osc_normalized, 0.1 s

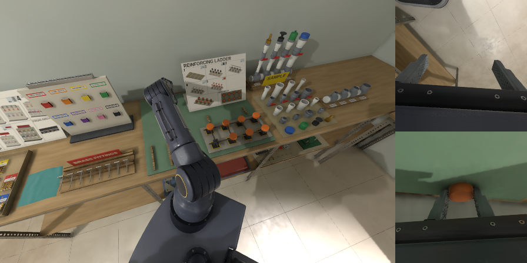R 571 -699 25, 49 -27 -83, 49 87 0, 41. L 316 363 263, 0 0 -100, 0 100 0, 110. Base. Head -66 54. Camera 2 -67 745, 24 -53 -81, -91 -41 0

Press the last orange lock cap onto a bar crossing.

[-0.001, 0.000, 0.009, 0.003, 0.003, -0.001, 0.96, 0.000, 0.000, 0.000, 0.000, 0.000, 0.000, -1.00, 0.000, 0.000, 0.000, 0.000, 0.000]
